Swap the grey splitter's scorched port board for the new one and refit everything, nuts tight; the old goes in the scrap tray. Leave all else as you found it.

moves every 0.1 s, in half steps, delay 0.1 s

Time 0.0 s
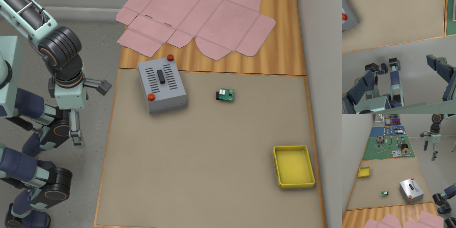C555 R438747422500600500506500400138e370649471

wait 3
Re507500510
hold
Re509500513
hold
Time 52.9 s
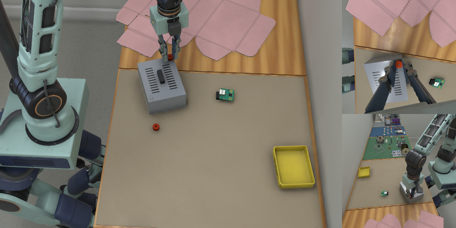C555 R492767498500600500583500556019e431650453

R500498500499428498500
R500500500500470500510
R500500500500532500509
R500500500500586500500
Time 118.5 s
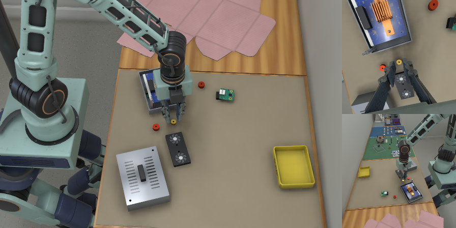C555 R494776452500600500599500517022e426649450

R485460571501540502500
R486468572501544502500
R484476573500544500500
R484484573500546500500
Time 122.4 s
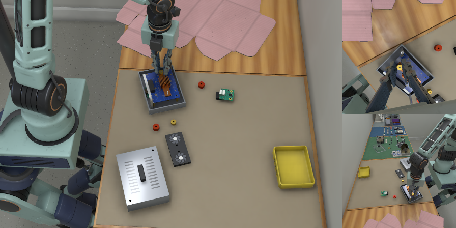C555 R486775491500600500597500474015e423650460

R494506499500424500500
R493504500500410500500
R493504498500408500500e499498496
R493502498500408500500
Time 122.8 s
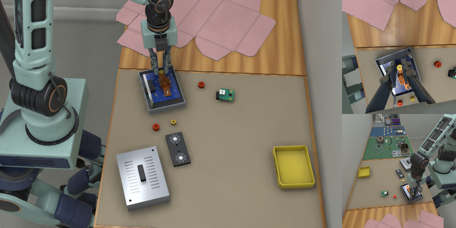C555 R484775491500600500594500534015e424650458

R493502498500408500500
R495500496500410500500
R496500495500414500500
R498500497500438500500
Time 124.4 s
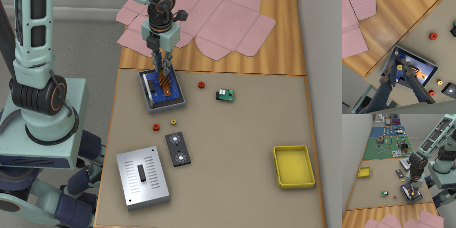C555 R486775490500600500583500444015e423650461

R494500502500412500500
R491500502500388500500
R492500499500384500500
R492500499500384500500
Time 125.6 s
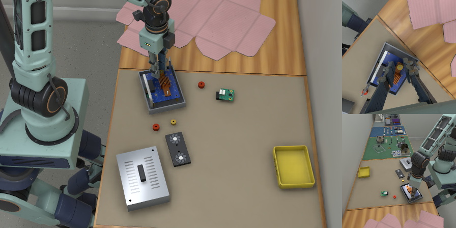C555 R483775490500600500568500574022e424649456

R508500504500616500500
R508500504500616500500
R508500501500616500500
R509500498500616500500e494504519
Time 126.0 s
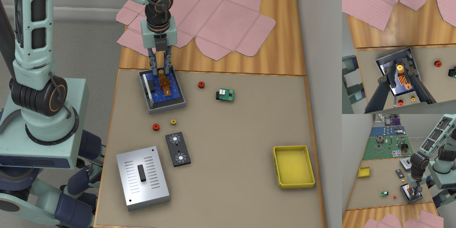C555 R485775491500600500600500495022e424650459

R506500498501608502478e493504520
R504500499500574500500
R502500499500530500500
R497500500500466500500
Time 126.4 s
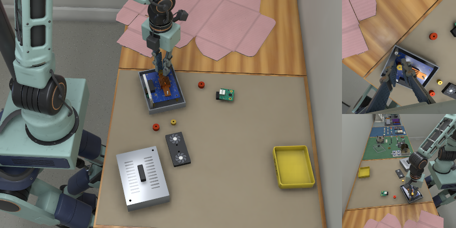C555 R486774490500600500583500444015e423651462

R494500502500412500500
R493500500500388500500
R492500499500384500500
R492500499500384500500
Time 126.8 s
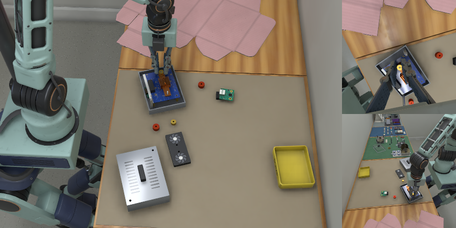C555 R485774491500600500599500515014e424650458

R492500496500384500500
R494500495500386500500
R495500494500392500500e498498494
R496500495500424500500
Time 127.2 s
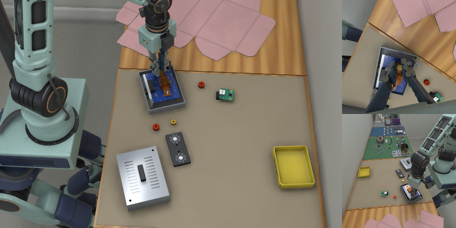C555 R483774490500600500554500584014e424649455

R499500498500470500510
R501500502500534500507
R504500505500588500500
R506500505500612500500
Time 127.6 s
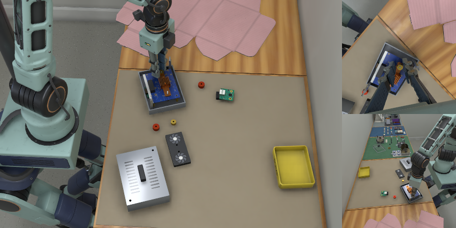C555 R483774490500600500568500574022e424649456

R506500505500616500500
R508500504500616500500e496504518
R508500501500616500500e495504521
R507500500500616500500
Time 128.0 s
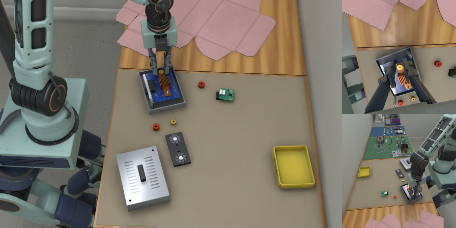C555 R485774491500600500599500485022e423650460

R506500498500610500478
R504500499500576500500
hold
R498500501500466500500
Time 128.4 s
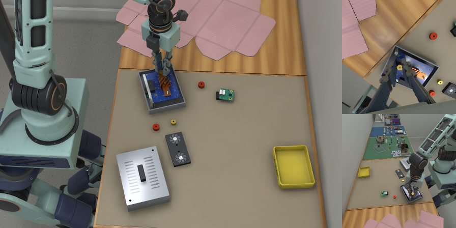C555 R486775490500600500584500446015e423650461

R494500502500412500500
R493500500500388500500
R492500499500384500500e499498488
R493500498500384500500
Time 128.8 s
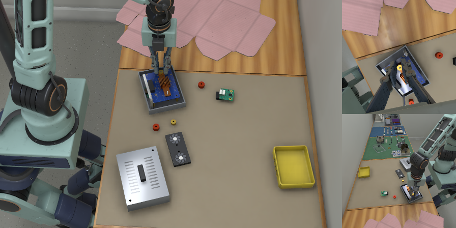C555 R485775491500600500599500515014e424650458

R493500498500384500500
R494500495500384500500
R496500495500392500500
R498500497500426500500
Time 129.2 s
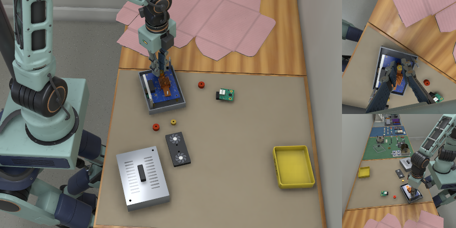C555 R483774490500600500548500588014e424649455

R499500498500462500500
R500500500500486500500
R500500500500496500500
hold
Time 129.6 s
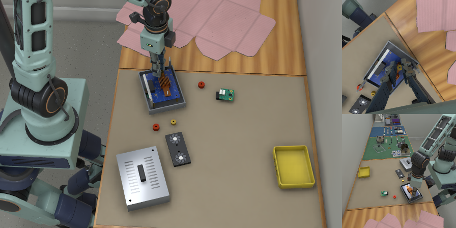C555 R483774489500600500539500592014e424649455

hold
R502500503500548500510
R505500506500596500507
R506500505500614500500e496504518
R507500502500616500500e495504521
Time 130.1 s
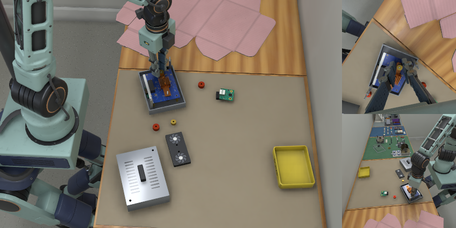C555 R484774490500600500582500557021e424650457

R507500502500616500500
R508500501500614500500
R507500500500614500500
R506500498500610500478
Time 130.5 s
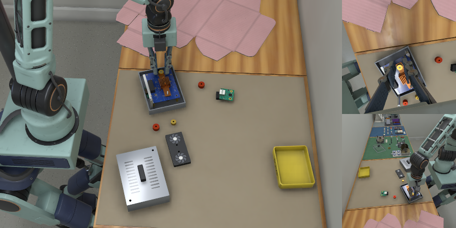C555 R485774491500600500599500485022e423650460

R503500498500576500500
hold
R498500501500466500500e498500501
R494500502500412500500
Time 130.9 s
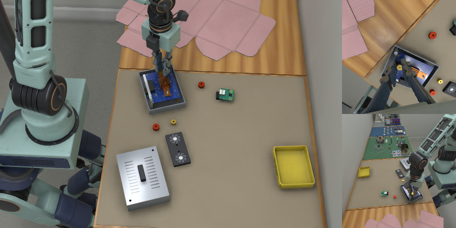C555 R486774490500600500585500447015e423650461

R492500503500388500500
R491500502500384500500
R492500499500386500500
R493500498500386500500
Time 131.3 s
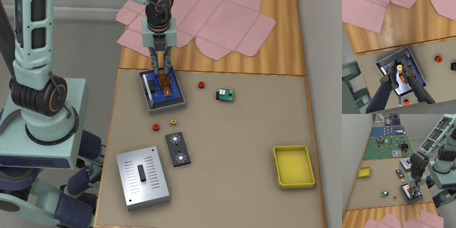C555 R484774491500600500597500526014e424650457

R495500496500384500500
R496500495500390500500
R498500497500426500500
R499500498500470500510e495500504
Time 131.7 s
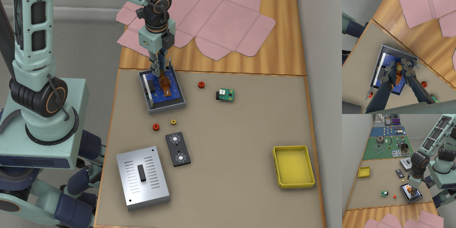C555 R483774489500600500545500589014e424649454

R502500503500534500507
R504500505500586500500
R505500504500612500500
R505500504500616500500
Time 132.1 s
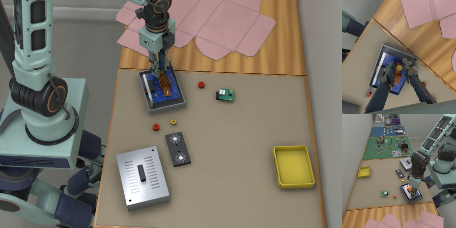C555 R484774490500600500575500566022e424649456

R508500504500616500500
R508500501500616500500e497504520
R507500500500616500500
R506500498500608500478
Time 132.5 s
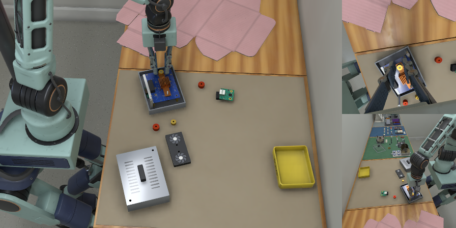C555 R485774491500600500599500485022e423650460

R505500496501576502500
hold
R498500501500466500500
R494500502499412498500
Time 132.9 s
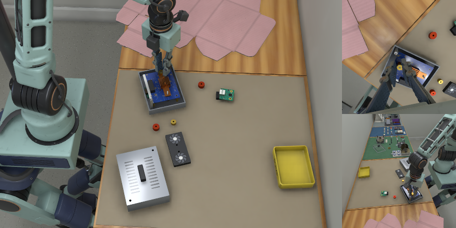C555 R486774490500600500585500447015e423650461

R491500502500388500500
R493500500500384500500e500498490
R492500499500384500500
R493500498500386500500
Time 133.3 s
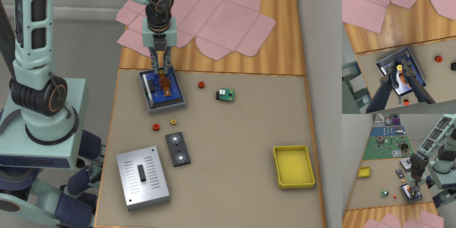C555 R484774491500600500594500535014e424650458

R494500495500384500500
R496500495500392500500
R498500497500426500500
R499500498500468500510
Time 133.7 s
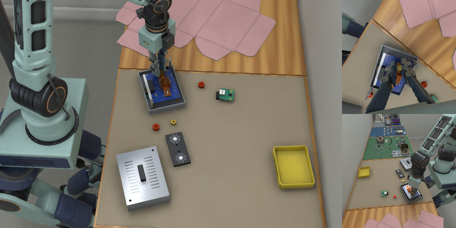C555 R483774490500600500545500589014e424649455

R502500503500532500507
R504500505500588500500
R506500505500614500500e496504518
R507500502500616500500
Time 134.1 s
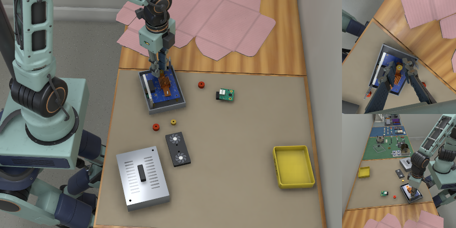C555 R484774490500600500576500565022e424649457

R505500504500616500500
R508500501500616500500
R508500501500616500500
R506500498500608500478e494504519
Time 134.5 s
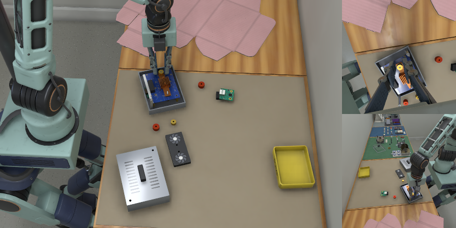C555 R485774491500600500599500485022e424650459

R503500498500576500500
hold
R498500501500466500500
R494500502500412500500
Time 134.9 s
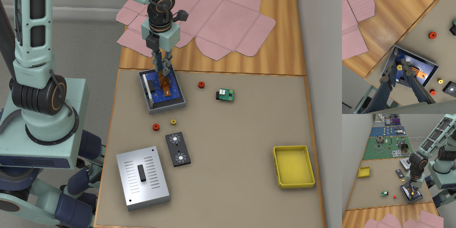C555 R486774491500600500588500453015e423650461

R493500500500388500500
R493500500500384500500
R493500498500384500500
R493500498500386500500
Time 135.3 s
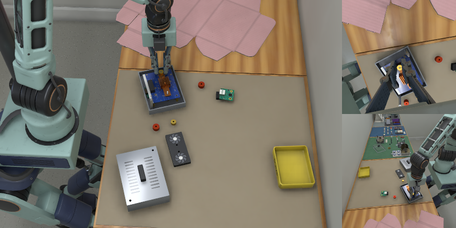C555 R484774491500600500597500525014e424649457

R494500495498384501500
R495500494500390500500
R499500496500424500500
R500500497500470500510
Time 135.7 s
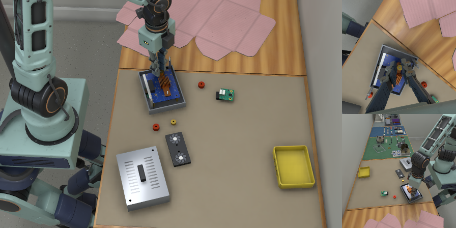C555 R483774490500600500548500588014e424649454

R502500503500534500507e495502511
R504500505500588500500
R505500506500612500500
R507500502500616500500
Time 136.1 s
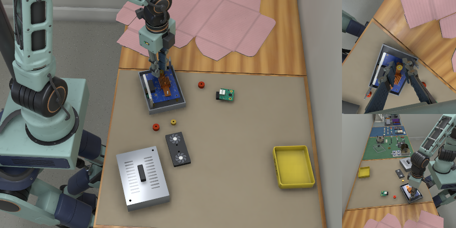C555 R484774490500600500576500565022e424649456

R507500502500614500500
R507500502500614500500e497504520
R507500500500616500500
R507500500500610500478
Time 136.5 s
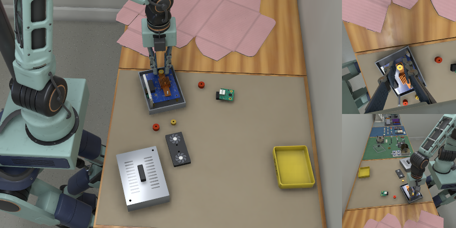C555 R485774491500600500599500485022e423650460

R505500496500576500500
R502500499
R497500500500466500500
R494500502500412500500
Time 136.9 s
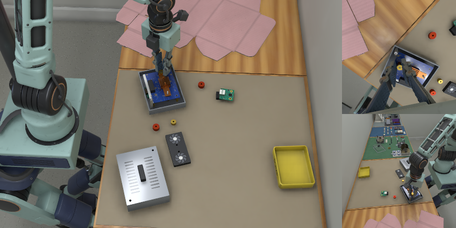C555 R486774490500600500584500446015e423650460

R491500502500388500500
R493500500498382501500
R492500499498384501500e500498493
R493500498500384500500
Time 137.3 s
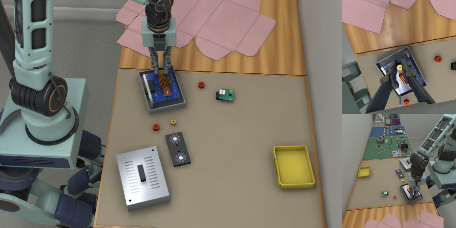C555 R484774491500600500597500526014e424650457

R494500495500384500500
R495500494500390500500
R498500497500426500500
R499500498500462500500
